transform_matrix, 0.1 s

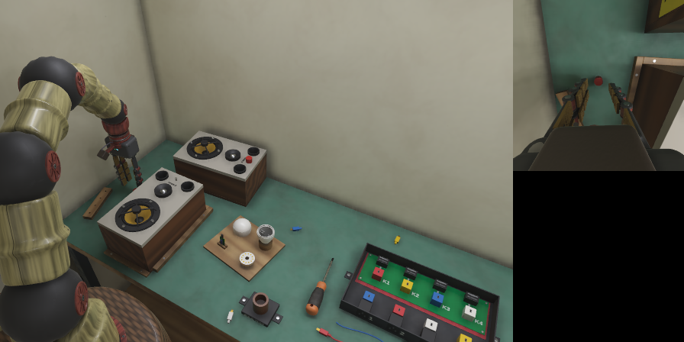R 512 459 67, 0 0 -100, 21 -98 0, 44. Base. Camera -30 -477 954, 61 45 -65, 59 -81 0
matrix: 0.978 0.208 -0.001 0.512 0.208 -0.978 -0.004 0.459 -0.002 0.004 -1.000 0.067; gripper: 0.044
base: 0.000 0.000 0.000

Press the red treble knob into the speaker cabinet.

matrix: 0.978 0.207 -0.001 0.512 0.207 -0.978 -0.004 0.459 -0.002 0.004 -1.000 0.064
